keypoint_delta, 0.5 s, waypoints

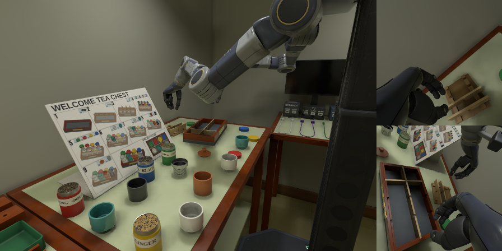R 143 210 1114, -2 100 -1, -92 -2 -38, 18, tips 15 31 125, 24 63 125, 6 64 125, -10 40 66, -22 39 60. L -80 220 1031, 1 100 -1, 82 -1 -57, 17, tips 15 -31 125, 23 -63 125, 7 -63 125, -10 -40 66, -21 -39 60. Base. Camera 368, -1 30 95, 100 3 0

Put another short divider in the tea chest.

R521505573501498489504500513t500500500i500500500m500500500r500500500l500500500 L505578541502501500495500506t500500500i500500500m500500500r500500500l500500500
